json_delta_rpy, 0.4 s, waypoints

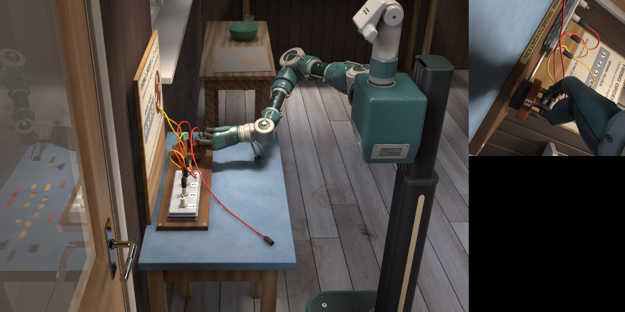R 586 -218 94, 81 -57 -17, 58 81 5, 8, tips 15 34 124, 24 56 126, 5 57 125, -10 43 56, -22 42 51. Base. Camera 487 1500 1001, -1 -87 -49, -100 1 0

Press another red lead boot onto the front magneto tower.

{"arm": {"position": {"x": 0.7, "y": -0.9, "z": 1.6}, "rotation": {"roll": 0.0, "pitch": -0.2, "yaw": -0.1}, "grip": 0.11, "thumb": {"thumb_x": -0.2, "thumb_y": -1.8, "thumb_z": 0.2}, "index": {"index_x": 0.1, "index_y": 1.4, "index_z": 0.2}, "middle": {"middle_x": 0.1, "middle_y": 1.7, "middle_z": 0.2}, "ring": {"ring_x": -0.3, "ring_y": -0.6, "ring_z": 0.2}, "little": {"little_x": 0.5, "little_y": -0.4, "little_z": 0.3}}, "base": {"forward": 0.1, "left": 0.1, "turn_left": 0.0}}
